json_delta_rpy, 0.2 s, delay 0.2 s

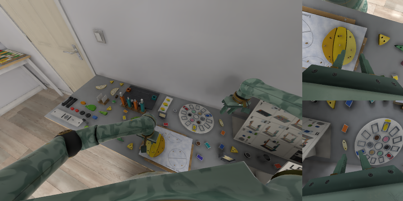R 390 -518 141, -1 0 -100, 16 99 0, 37. L 315 -22 60, 0 -1 -100, 51 86 -1, 43. Base. Head -8 50. Camera 113 -12 667, 64 -9 -77, -14 -99 0

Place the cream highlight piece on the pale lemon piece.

{"right": {"position": {"x": 1.6, "y": -9.7, "z": -18.5}, "rotation": {"roll": -0.1, "pitch": 0.1, "yaw": -1.1}}, "left": {"position": {"x": 1.5, "y": 48.0, "z": 21.7}}}
